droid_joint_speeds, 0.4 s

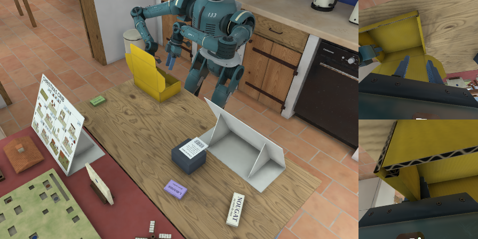R joints 70 50 -98 118 38 -68 79, 460 -183 822, 49 1 -87, -3 100 0, 10. L joints 98 25 -92 118 77 -88 67, 416 35 999, 36 -3 -93, 42 90 14, 45. Torso joints 383. Base. Camera 1251 1005 1816, -50 -53 -69, -73 68 0

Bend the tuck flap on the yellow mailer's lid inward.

[0.00, 0.00, 0.00, 0.00, 0.00, 0.00, 0.00, 0.93, 0.28, -0.25, 0.32, -0.74, 0.70, -0.36, -1.66, 0.59, -0.001, 0.000, 0.000, 0.000]
